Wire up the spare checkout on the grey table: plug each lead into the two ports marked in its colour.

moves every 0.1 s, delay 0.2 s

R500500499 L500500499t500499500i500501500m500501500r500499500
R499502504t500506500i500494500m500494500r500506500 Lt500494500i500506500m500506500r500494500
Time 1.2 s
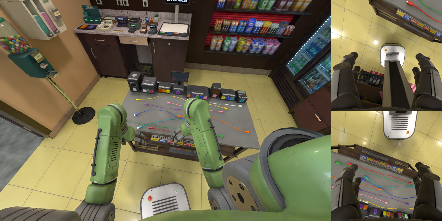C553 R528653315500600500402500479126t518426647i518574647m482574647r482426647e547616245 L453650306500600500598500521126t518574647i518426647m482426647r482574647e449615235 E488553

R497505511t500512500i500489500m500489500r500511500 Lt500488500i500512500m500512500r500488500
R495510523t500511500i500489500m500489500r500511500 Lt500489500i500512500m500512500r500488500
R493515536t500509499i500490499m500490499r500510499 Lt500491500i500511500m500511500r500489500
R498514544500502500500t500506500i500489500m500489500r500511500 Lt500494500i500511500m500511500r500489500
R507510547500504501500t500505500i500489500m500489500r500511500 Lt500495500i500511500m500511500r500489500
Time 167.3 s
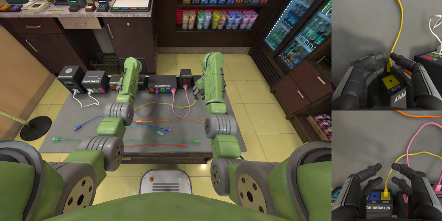C558 R555653369500600498400500495021t518482647i518519647m482519647r482482647e551608295 L425664385453588498412453505012t519514647i518486647m482486646r482515647e452608309 E500558

L491500499499500488500
L491500499500500485500r500497500
L491500499500500484500r500498500
L493502499499500483500
L494504498498500482500r500501500
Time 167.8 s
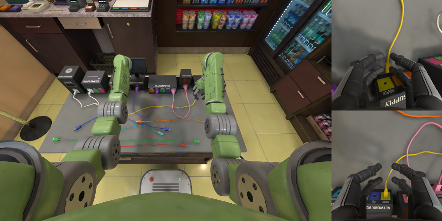C558 R555653369500600498400500495021t518482647i518519647m482519647r482482647e551608295 L422665385471596497404471505012t519514647i518486647m482486647r482512646e446607310 E500558

L496506498498500483500
L497507498499500485500r500502501
L500506498499500491500r500502502
L501504498499500496500
hold
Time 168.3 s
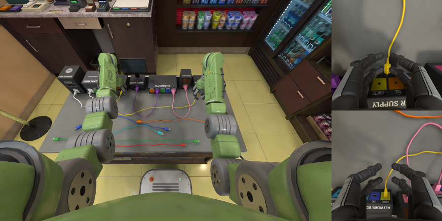C558 R555653369500600498400500495021t518482647i518519647m482519647r482482647e551608295 L420666386498600496400498505012t519514647i518486647m482486647r482514646e437603312 E500558

hold
hold
hold
L500501497503507500500t500496500i500504500m500504500r500495500
L499501497506513499500t500495500i500505500m500505500r500494500
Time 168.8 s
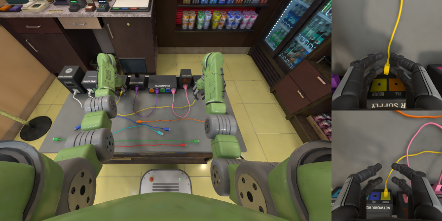C558 R555653369500600498400500495021t518482647i518519647m482519647r482482647e551608295 L420666386500600495400500505012t519514647i518486647m482486647r482515647e435602312 E500558

L499500497505512499500t500495500i500505500m500502500r500499500
Lt500494500i500505500m500500499r500500499
Lt500494500i500505500m500500499
Lt500494499i500506499
Lt500493499i500507499
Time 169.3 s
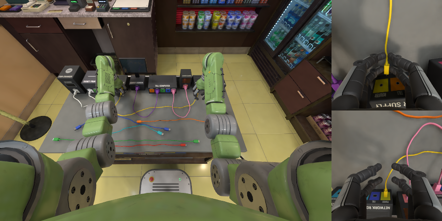C558 R555653369500600498400500495021t518482647i518519647m482519647r482482647e551608295 L419666385500600501402500519002t519508647i518491647m482486647r482514647e436606309 E500558

Lt500497499i500508499
Lt500491495i500512494m500510496r500490496
Lt500478487i500529482m500528486r500473486
Lt500468479i500542468m500540474r500460474
Lt500466477i500545465m500542471r500458471
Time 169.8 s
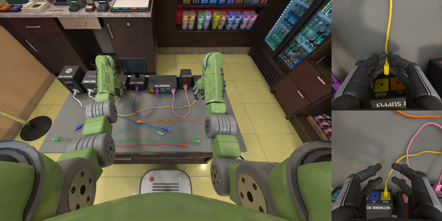C558 R555653369500600498400500495021t518482647i518519647m482519647r482482647e551608295 L419666385500600501402500519000t519507648i518492648m482488646r482512646e435606309 E500558

Lr500459471
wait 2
L501499497
L502497494
Re500501502 L504493492500498500500e503500495
L506489491500495500500
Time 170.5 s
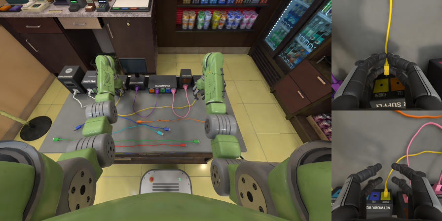C558 R555653369500600498400500495021t518482647i518519647m482519647r482482647e551608295 L419666385500600501402500519000t519505647i518493647m482489646r482511645e436606308 E500558

L508487492500491500500
L509488493500488500500
L508489496500490500500
L505493497500493500500
L503496498
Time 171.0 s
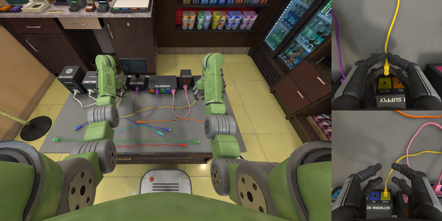C558 R555654369500600498400500495021t518482647i518519647m482519647r482482647e551609295 L423662382500600501400500507000t519505647i518493647m482489646r482511645e437609305 E500558

L501497499500498500500
L501498499
hold
hold
hold
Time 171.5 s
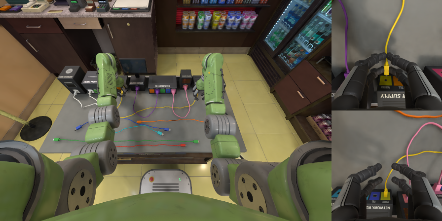C558 R555654369500600498400500495021t518482647i518519647m482519647r482482647e551609295 L424661381500600501400500500000t519505647i518493647m482489646r482511645e438608305 E500558

hold
L500499502497501500500
L501498505494502500500
L501497507495501500500
L501498506497501500500
L501498504
L500498503
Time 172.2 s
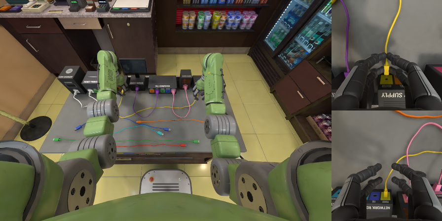C558 R555654369500600498400500495021t518482647i518519647m482519647r482482647e551609295 L424660383500600495400500502000t519505647i518493647m482489646r482511645e438603310 E500558

L500499503
L500499503
L501499504
L501498504
L500497504
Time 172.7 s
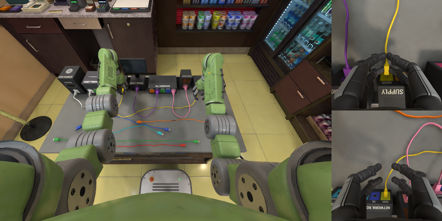C558 R555654369500600498400500495021t518482647i518519647m482519647r482482647e551609295 L424660386500600494400500502000t519505647i518493647m482489646r482511645e438600313 E500558

L500497505
L501496506
L501496507
L500496507
L500495507
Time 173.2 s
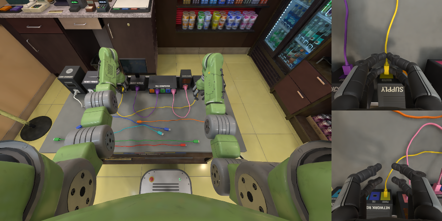C558 R555654369500600498400500495021t518482647i518519647m482519647r482482647e551609295 L424660388500600493400500502000t519505647i518493647m482489646r482511646e437597316 E500558

hold
hold
hold
L500497500
L500498495
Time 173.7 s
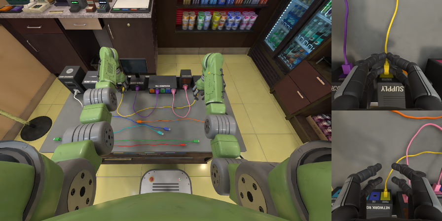C558 R555654370500600499400500495021t518482647i518519647m482519647r482482647e551609296 L424660389500600493400500502000t519505647i518493647m482489646r482511645e437595318 E500558

L500499495
hold
hold
hold
hold
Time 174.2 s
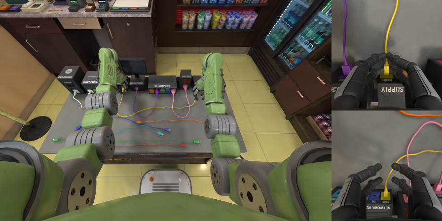C558 R555654369500600498400500495021t518482647i518519647m482519647r482482647e551609294 L424660387500600494400500502000t519505647i518493647m482489646r482511645e437599314 E500558

R500498495500503500500 L501499499t500471481i500540470m500537475r500463475
R499498490500506500500 L501498501t500487491i500522486m500522489r500478489
R498497483500511500500 Lt500506498i500498497m500501499r500499499
R498498478500515500500 L500498499t500513500i500489500m500492501r500507501
R498499477500517500500 L500497498t499514501i500487500m500492501r500508501
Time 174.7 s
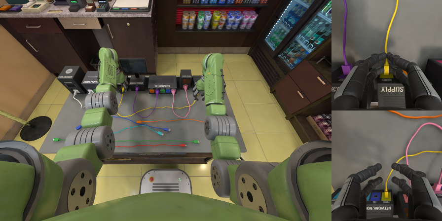C558 R555654367500600498400500499021t518482647i518519647m482519647r482482647e551610293 L424660388500600494400500502000t519506647i518493647m482489646r482511646e437598315 E500558

R498501477500516500500 L500496496m500492501r500508501
R498502481499513500500 L500494495t500503500i500496500m500497500r500503500
R499501487499509500500 L500491492500499500500t500499500
R500500494 L501486484500497500500m500501500r500499500
R500500497 L502484473500494500500
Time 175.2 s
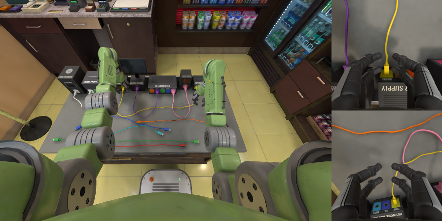C558 R553654357500600499403500526021t518482647i518519647m482519647r482482647e551614283 L424659387500600494400500502023t518520647i518481646m482480647r482520647e437598314 E500558

L502486461501489500500
L502490452502485500500
L503497448501483500500
L503501449501483500500
L503504460500487500500
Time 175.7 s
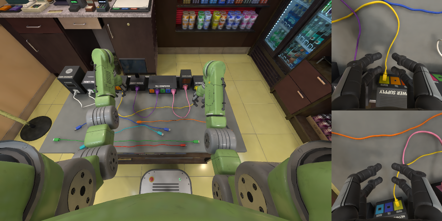C558 R553654355500600498404500529021t518482647i518519647m482519647r482482647e550614282 L425653372501600497401500488021t518518647i518481646m482481647r482519647e439607300 E500558

L501504473499491500500
L501503486499495500500
hold
hold
L500499499
